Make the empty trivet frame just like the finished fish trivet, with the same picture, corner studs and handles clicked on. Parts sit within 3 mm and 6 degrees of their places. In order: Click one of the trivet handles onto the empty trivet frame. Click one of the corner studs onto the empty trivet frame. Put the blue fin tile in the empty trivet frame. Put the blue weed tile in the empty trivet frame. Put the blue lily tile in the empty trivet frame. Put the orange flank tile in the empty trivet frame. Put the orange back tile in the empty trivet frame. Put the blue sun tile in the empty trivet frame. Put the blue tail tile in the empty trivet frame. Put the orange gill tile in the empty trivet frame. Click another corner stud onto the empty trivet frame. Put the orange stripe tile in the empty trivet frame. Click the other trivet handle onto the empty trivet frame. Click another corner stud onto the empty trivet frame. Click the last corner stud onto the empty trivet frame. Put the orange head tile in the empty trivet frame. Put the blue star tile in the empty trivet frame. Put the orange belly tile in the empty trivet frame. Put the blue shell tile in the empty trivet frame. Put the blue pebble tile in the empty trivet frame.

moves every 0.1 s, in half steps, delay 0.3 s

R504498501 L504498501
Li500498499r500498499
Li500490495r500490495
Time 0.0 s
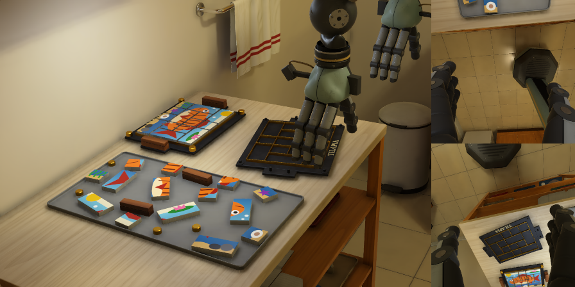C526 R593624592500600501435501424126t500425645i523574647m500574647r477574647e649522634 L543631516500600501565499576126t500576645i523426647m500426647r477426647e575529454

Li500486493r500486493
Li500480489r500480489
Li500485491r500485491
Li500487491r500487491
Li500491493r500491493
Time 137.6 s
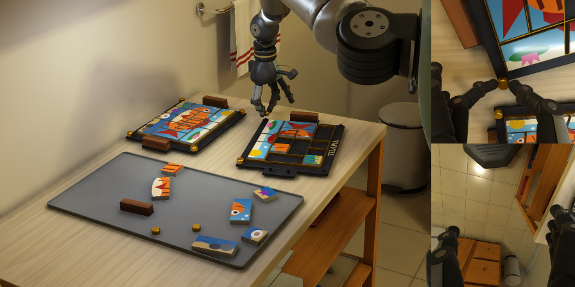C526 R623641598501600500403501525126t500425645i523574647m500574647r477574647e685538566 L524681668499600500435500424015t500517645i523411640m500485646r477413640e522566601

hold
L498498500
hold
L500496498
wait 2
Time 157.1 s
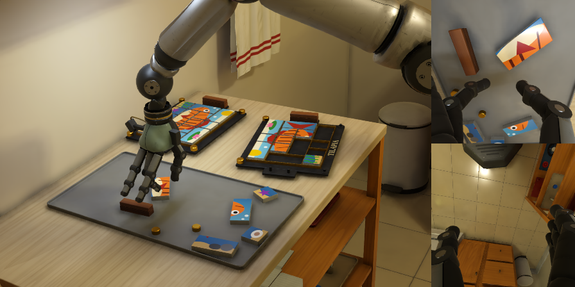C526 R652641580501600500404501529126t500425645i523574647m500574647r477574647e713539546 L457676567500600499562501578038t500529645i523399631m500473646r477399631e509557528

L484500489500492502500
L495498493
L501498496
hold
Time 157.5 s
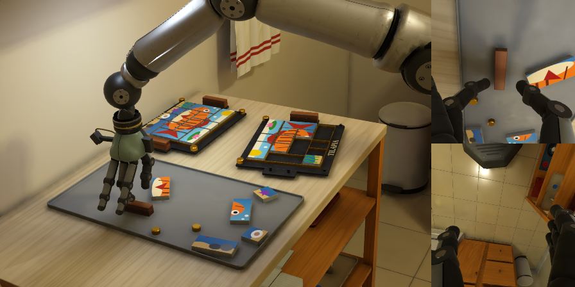C526 R652641580501600500404501529126t500425645i523574647m500574647r477574647e713539546 L444677561501600501546499589038t500528645i523399631m500473646r477399631e506564527

hold
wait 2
L502498498
hold
hold
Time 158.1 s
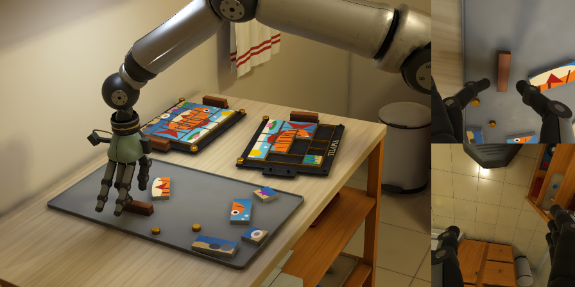C526 R652641580501600500404501529126t500425645i523574647m500574647r477574647e713539546 L444677561500600500545500589038t500528645i523399631m500473646r477399631e506564528

L500518498t500497499m500501500r500498498
L498538500t500494499m500505500
L498538500t500490500m500508500
L498524500500498500500t500489500m500511500r500498498
L502510498t500494500m500505500
L503502496t500492497i500500499m500512496r500499499
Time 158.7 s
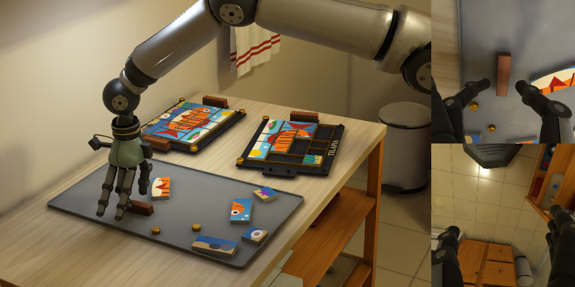C526 R652641580501600500404501529126t500425645i523574647m500574647r477574647e713539546 L443682561500600500545500589032t500525645i523399631m500476646r477399631e505569529

Lt500483493i500502502m500526488r500501501
Lt500474487i500505504m500538478r500504503
Lt500473486i500506504m500538476r500506505
Li500506505m500538477r500507505
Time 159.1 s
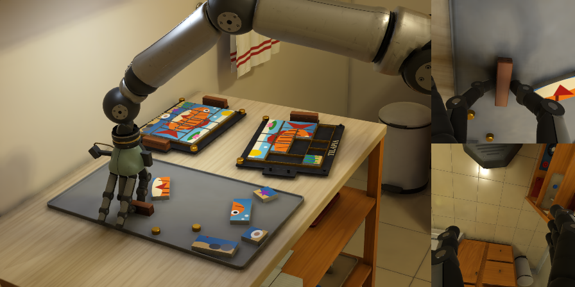C526 R652641580501600500404501529126t500425645i523574647m500574647r477574647e713539546 L443685561500600500544500590016t500517644i523400632m500484646r477400632e505570529

Li500507505r500507505
Li500507504
L502494498i500506504m500538476r500506504
L502482498i500505503r500505503
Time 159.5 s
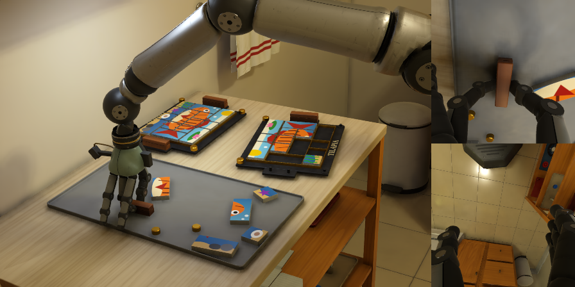C526 R652641580501600500404501529126t500425645i523574647m500574647r477574647e713539546 L443685561500600500544500590013t500516644i523407637m500485645r477406636e505570529

L503468496i500506503
L510456500i500503502r500503501
L522456504i500503501r500503501
L542468514500498500500i500502501r500503502e507472485
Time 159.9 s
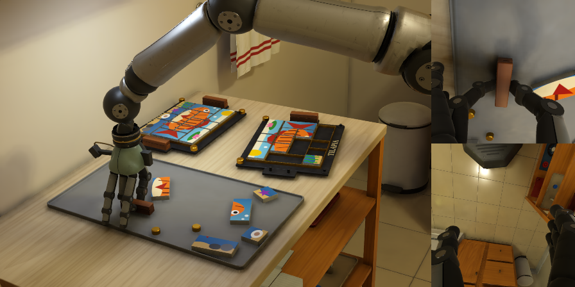C526 R652641580501600500404501529126t500425645i523574647m500574647r477574647e713539546 L443684561500600500544500590013t500516644i523414641m500485645r477413641e505569529

L565484523r500505502
L584494531500496500500i500502501
L599496536500494500500
L606496539r500502501
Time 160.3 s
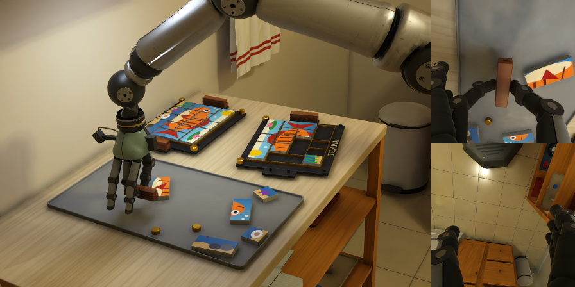C526 R652641580501600500404501529126t500425645i523574647m500574647r477574647e713538546 L450676564500600500543500590013t500516644i523419644m500485645r477417643e507560525

L606496539500496500500
L606496539500494500500
L606496539500494498500
L606498539500496498500
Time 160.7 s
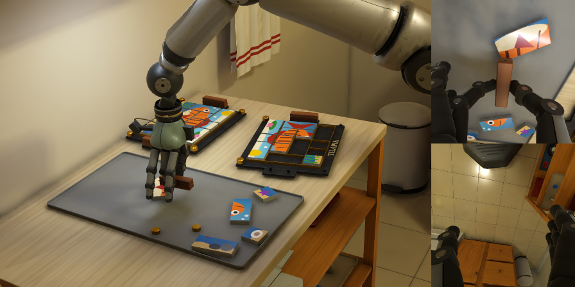C526 R652641580501600500404501529126t500425645i523574647m500574647r477574647e713538546 L468675571500600500541500591013t500516644i523420644m500485645r477421645e509555523

L604498541500496500500
L604496541500496500500e492524519
L604496539500496500500
L595496535500496500500
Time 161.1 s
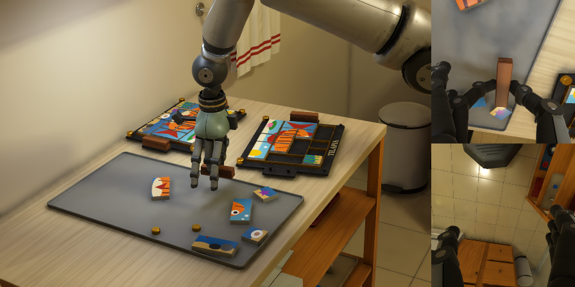C526 R652641580501600500404501529126t500425645i523574647m500574647r477574647e713538546 L495675581500600500536500593013t500516644i523420644m500485645r477422645e510554524

L586498531500496500500
L568504526500496498500
L549510518500496498500
L533512510
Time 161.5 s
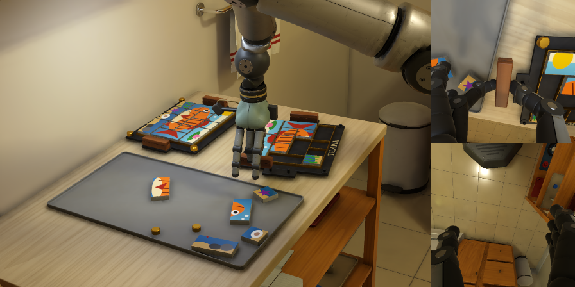C526 R652641580501600500404501529126t500425645i523574647m500574647r477574647e713538546 L516675590500600500533500594013t500516644i523420645m500485645r477422645e508560530

L518510503
L508504500
hold
hold
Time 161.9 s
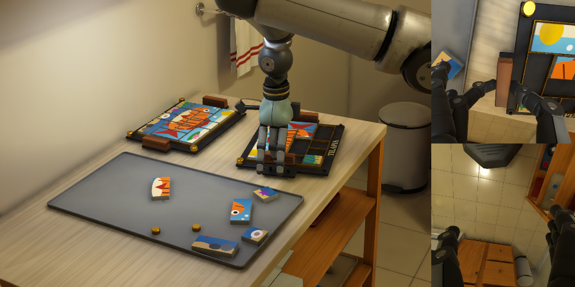C526 R652641580501600500404501529126t500425645i523574647m500574647r477574647e712538546 L526678594501600500531500595013t500516644i523420645m500485645r477422645e507566534

L500508500
L498516500500498502500
L498514500
L500506498
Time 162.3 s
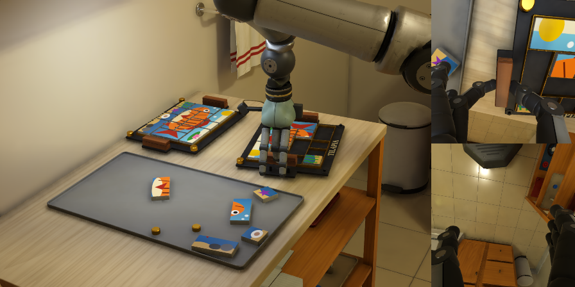C526 R652641580501600500404501529126t500425645i523574647m500574647r477574647e713538546 L527678594501600500531499595013t500516644i523420645m500485645r477422645e507566534

L502504498
L503506496
L501508496
L500510498
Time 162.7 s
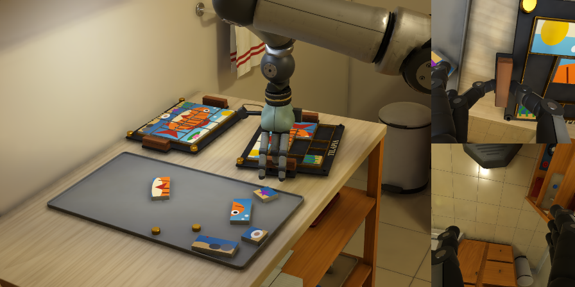C526 R652641581501600500404501529126t500425645i523574647m500574647r477574647e713538546 L526682595500600500530500595013t500516644i523420645m500485645r477422645e506569535

L502510498
L502506498
hold
hold
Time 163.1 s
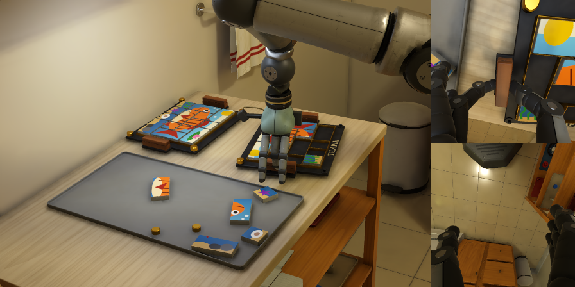C526 R652641580501600500404501529126t500425645i523574647m500574647r477574647e713538546 L526684595500600500530500595013t500516644i523420645m500485645r477422645e506570536

hold
hold
L500504498
L500508498
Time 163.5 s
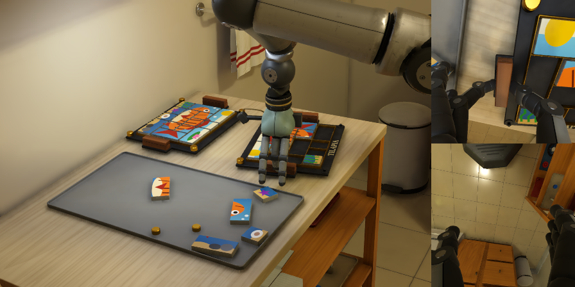C526 R652641580501600500404501529126t500425645i523574647m500574647r477574647e713538546 L526684595500600500530500595013t500516644i523420645m500485645r477422645e506570536

L502512498
L502516498
L500516498500500500500
L501514496
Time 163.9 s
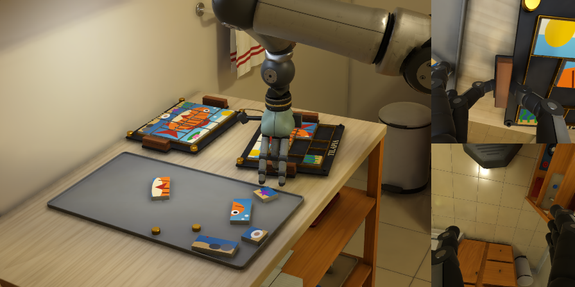C526 R652641580501600500404501529126t500425645i523574647m500574647r477574647e712538546 L526685595500600500530500595013t500515643i523420645m500485645r477422645e506571536

L503506496500500500500
L503498496
L503494496
L503494496
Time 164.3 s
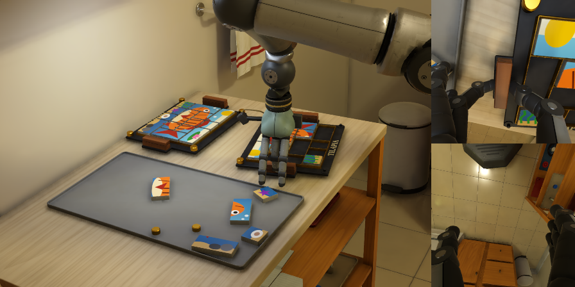C526 R652641580501600500404501529126t500425645i523574647m500574647r477574647e712539546 L526685595499600500530500595013t500515643i523420645m500484645r477422645e506571536

hold
hold
L502494498
hold
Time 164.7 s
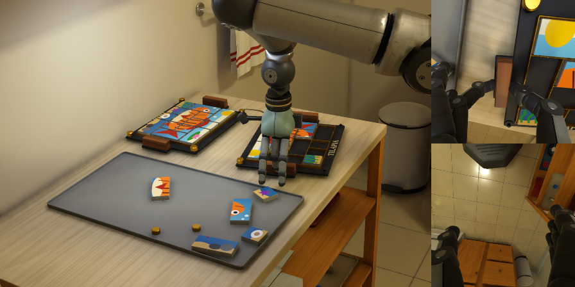C526 R651641581501600500404501529126t500425645i523574647m500574647r477574647e712539546 L526685595499600500530500595013t500515643i523420645m500485645r477422645e506570536

Lt500480490i500501500m500531484
L502496498t500493497m500511496
L500498498t500501500i500499500m500501500
Li500499500m500500499
Lt500501500m500500499
hold
Lt500503500m500498500
